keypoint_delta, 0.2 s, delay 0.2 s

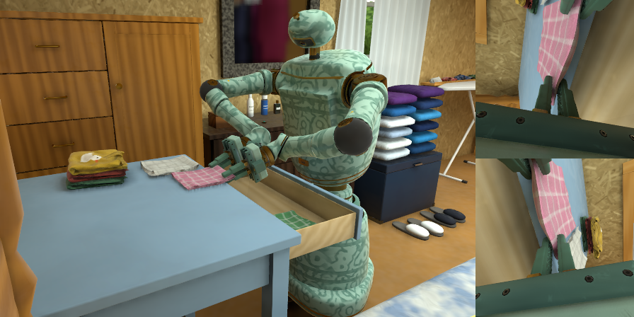R -82 372 1102, -75 34 -57, -30 -94 -16, 10. L -35 373 1012, -86 34 -38, 30 94 17, 10. Base. Camera 1204, 0 30 95, 100 1 0

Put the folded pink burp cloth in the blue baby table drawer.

R498502499501499499501499499 L498501499 B500500500
